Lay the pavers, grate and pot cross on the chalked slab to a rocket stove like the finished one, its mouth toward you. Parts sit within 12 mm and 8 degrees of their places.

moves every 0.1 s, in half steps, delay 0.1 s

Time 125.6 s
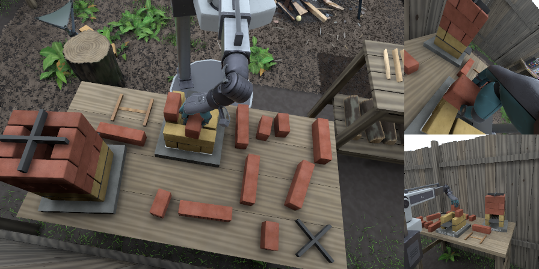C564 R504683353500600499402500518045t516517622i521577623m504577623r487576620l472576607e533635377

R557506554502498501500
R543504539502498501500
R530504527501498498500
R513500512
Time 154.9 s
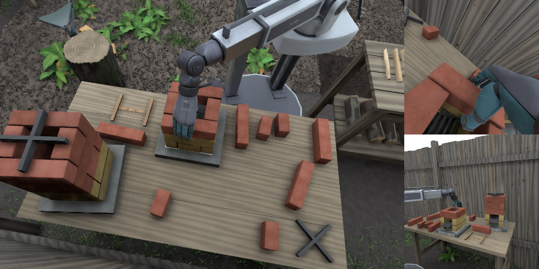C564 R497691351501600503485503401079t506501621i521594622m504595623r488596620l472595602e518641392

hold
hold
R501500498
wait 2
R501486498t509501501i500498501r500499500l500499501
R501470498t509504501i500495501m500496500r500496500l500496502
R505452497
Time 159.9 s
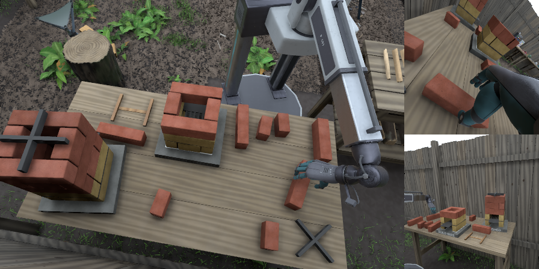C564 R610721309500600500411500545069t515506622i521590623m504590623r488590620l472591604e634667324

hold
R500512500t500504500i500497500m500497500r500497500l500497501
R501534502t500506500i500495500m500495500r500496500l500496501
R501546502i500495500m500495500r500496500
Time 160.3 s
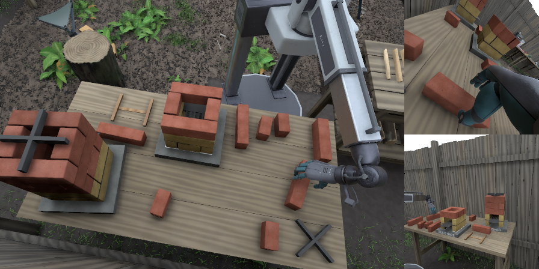C564 R610723309500600500411500545066t515507622i521588623m504588623r488588620l472589604e634668324

R501546502i500494500m500495500r500496500
R500540500i500493500m500495500r500496500l500501500
R500530500i500494500m500495500r500496500l500502500
R500522500t500502500i500494500m500495500r500495500l500501500
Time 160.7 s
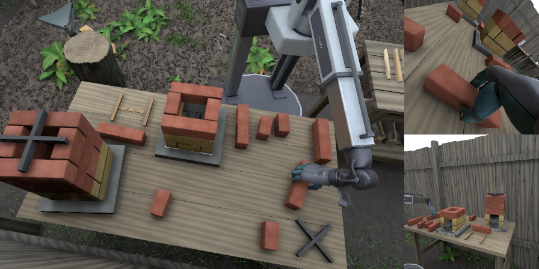C564 R610733310500600500411500545054t515512622i521580623m504582623r488583620l472587605e635677325

R500512500t500503500i500495500m500495500r500495500l500497501
R499506498t500504500i500501500m500495500r500495500l500496501
Rt500504500i500501500m499500500r500495500l500496501
Rm500501500r500495500l500496501
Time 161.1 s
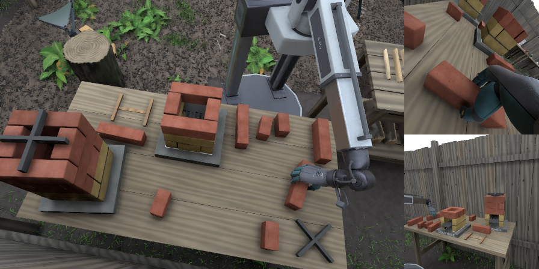C564 R610735310500600500411500545049t515515622i521578623m504578623r488578620l472585606e635679325

Rt501510498i500493500m500495499r500498500l500495501
Rt502523494i500486499m500490498r500496499l500492502
R500502500t503533489i500480497m500488497r500494499l500492501
hold
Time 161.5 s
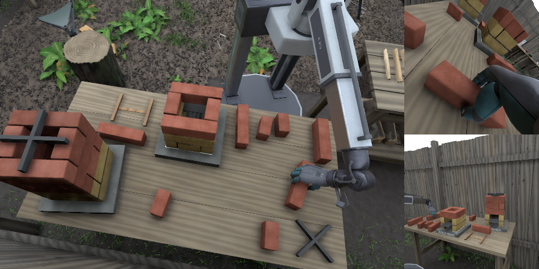C564 R610735310500600500411500545045t515517622i521577623m504577623r488577620l472578607e635679325

Rt503534488i499480496m500487497r500494499l501494501
R501500498500500500500l501494501
hold
Rm501489497l501499500
R501494498
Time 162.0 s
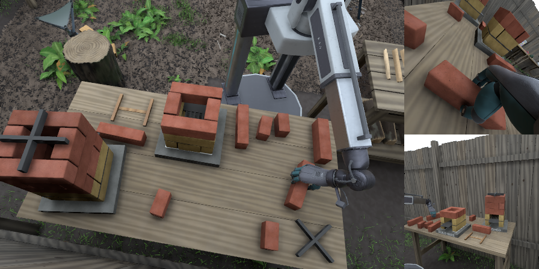C564 R610735310500600500410500544044t516517622i521576623m503576623r487576619l472576608e635679325

R501480498
R498460499
R493438504500500500500t500535488l500499500
R480414513500498500500
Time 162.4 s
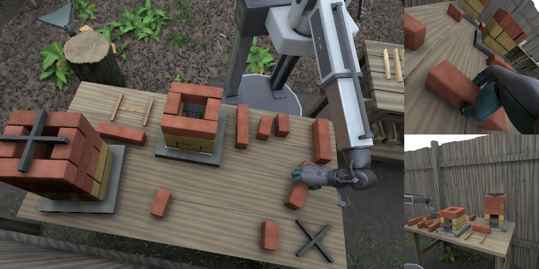C564 R610732309500600500411500545044t517517622i521576623m504576623r487575619l473576607e635677325

R462404524500496500500
R446410534500496500500t500535488l500497500
R436422540500494500500
R432430543500494500500l500496500
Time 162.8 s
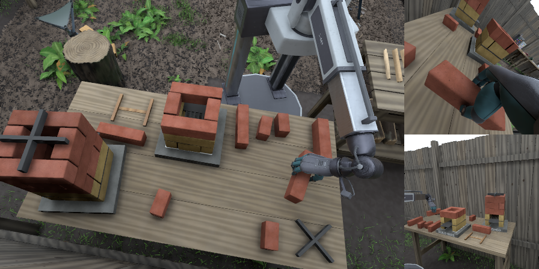C564 R602715314500600500410500543044t517517622i520576623m504576623r487575619l472575607e628661331

R426434547502494501500
R424442547502494501500l500498500
R422444548500492500500
R422446548499492502500
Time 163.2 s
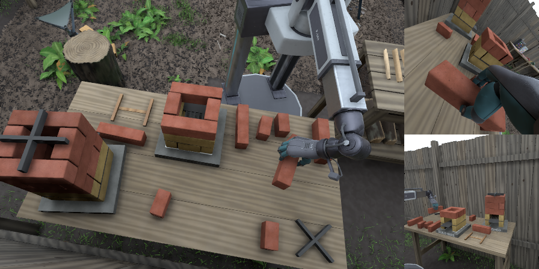C564 R586702324501600500408500538044t517517622i520576623m504576623r487575619l472574607e615650342

R424444549499494502500
R424444549500494500500
R424444549502492501500t499535488l500499500
R422444546501492502500
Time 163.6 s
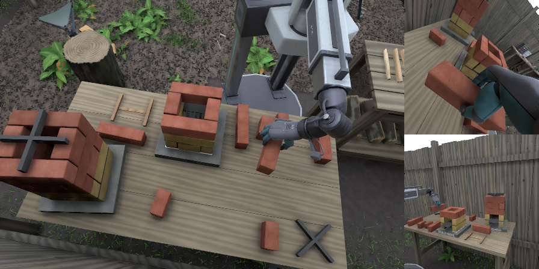C564 R569691335501600500406501533044t517517622i520576623m504576623r487575619l472574607e601641355

R424446547499494502500
R424444549500494500500
R424444549500492500500
R424444547499492502500
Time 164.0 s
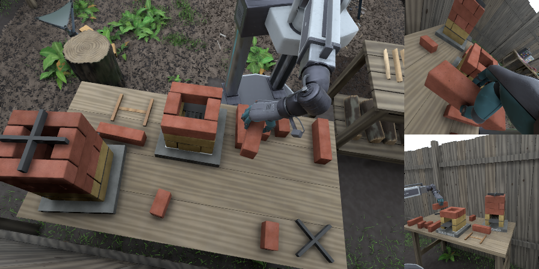C564 R552680346501600500404501527044t516516622i520576623m504576623r487575619l472575607e587632366

R424446547501494502500
R424448547501494502500
R424448547500492500500
R428460546500492500500
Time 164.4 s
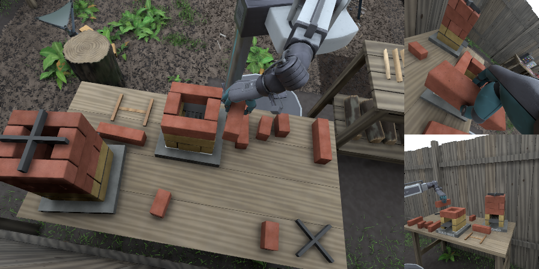C564 R534670357500600500402500522044t516516622i520576623m504576623r487575619l472575607e573624376

R433480543501494502500
R452502530501496502500t498535488r501495500
R475518514
R493518504
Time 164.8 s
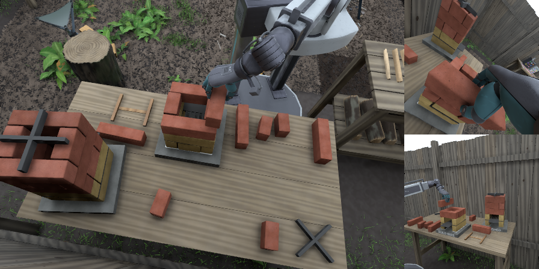C564 R520666367501600501401500517044t516517622i520576623m504576623r487576619l472575607e562621385

hold
R502494499
hold
hold
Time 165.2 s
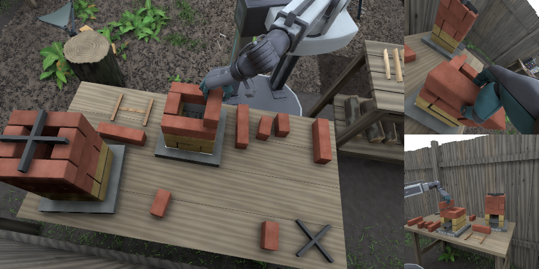C564 R518670367500600501401500517044t515516622i520575623m504576623r488576620l472576607e561624386

hold
hold
R505490497
hold
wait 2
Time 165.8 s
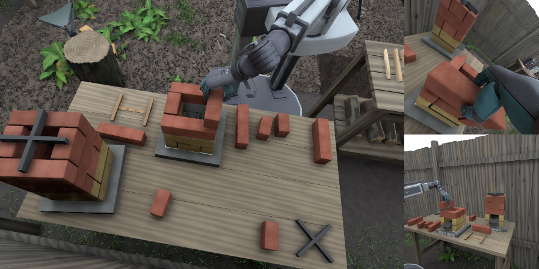C564 R519670367500600501401500517044t515516622i520575623m504576623r488576620l472576607e562624386

R501502498498500499500
R499510498
R497512497499498498500
R499512496499498498500
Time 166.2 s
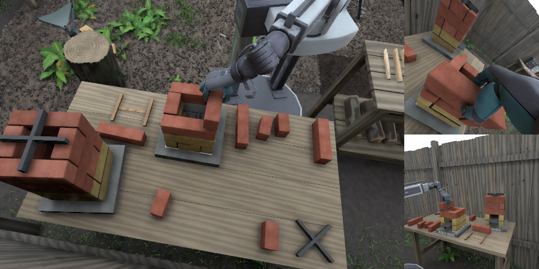C564 R518672367500600500401500517044t515516622i520575623m504576623r488576620l472576607e561626386

R501508496
R501500498498500499500t500535488r501494499l499498501
hold
Rl500496500
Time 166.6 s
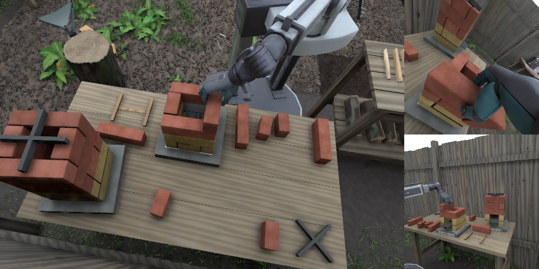C564 R518675366501600498401502516044t515516622i520575623m504576623r488576620l472576607e560628386

R502492499m500490498l500498500
hold
Rt496511498i500504500m500507500r500508500l499507499
Rt494493500i500512500m501513501r501514500l500511498
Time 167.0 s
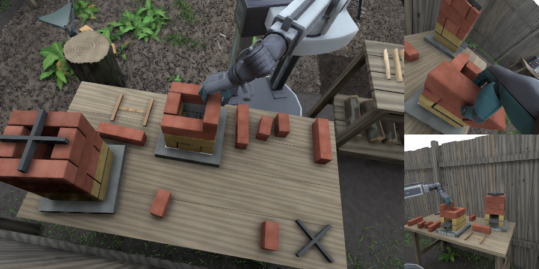C564 R518675366502600498401502516044t515516622i520575623m504576623r488576620l471576607e560628386

Ri499514499m502514501r502514500l502511497
Rt497491500i499514498m501514500r501514499l502508498
R501508498t498491499i500508499m500510499r499509500l500507498
Rt498490499i501501500m499505499r498505500l499507497
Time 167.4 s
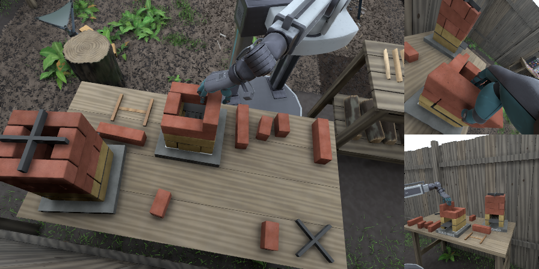C564 R518674366501600498401502516065t509510622i520590622m505591624r490591620l473588605e560627386

Rt498493499i501498501m499501499
Ri501500501r499499500
hold
Rt499500500i500503499
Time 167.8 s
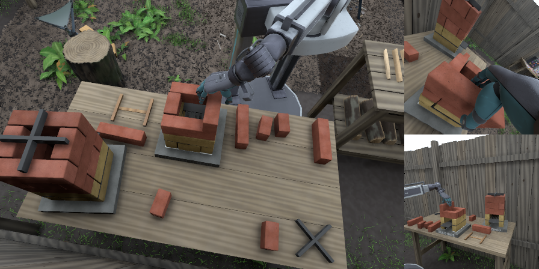C564 R518675366502600498401502516078t507501621i521592622m504595623r488596620l472594602e560628386

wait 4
R501500498
hold
hold
R501486498t509502501i500497501m500496500r500498500l500497501
R501470498t509504501i500495501m500495500r500496500l500496502
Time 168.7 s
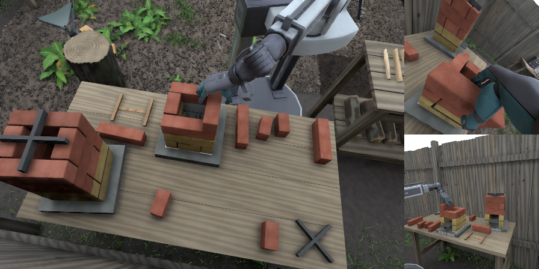C564 R518675366502600498401502516079t507501621i521595622m504595623r487595620l472595602e560628386

R502452494m500495500l500497501
R506440487t502504500m500499500r500497500l500498501
R519438464496500501500t501514499i500493501m500496500
R535446437493500502500t501500500i500499500m500499500
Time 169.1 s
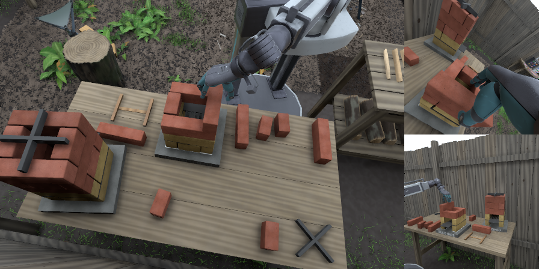C564 R519663364501600498401502516069t515506622i521590623m504590623r487591620l472591604e560620385

R544474419491500502500t500497500
R546504411491500502500
R547524409489500501500
R547534409489500503500i500501500
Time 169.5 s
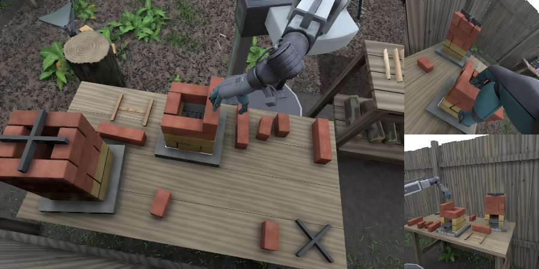C564 R528660346500600491401501516068t515506622i521589623m504589623r487591620l472590604e567615373

R548540414489500503500
R545542415489500501500
R545544415489500501500
R546544413489500501500
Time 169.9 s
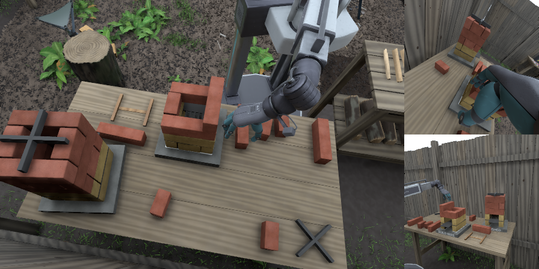C564 R539669327498599483401501516069t515506622i521589623m504589623r487591620l472590604e576623359

R545546415489500501500
R546546413489500501500
R545544415491500502500
R545544417491500502500
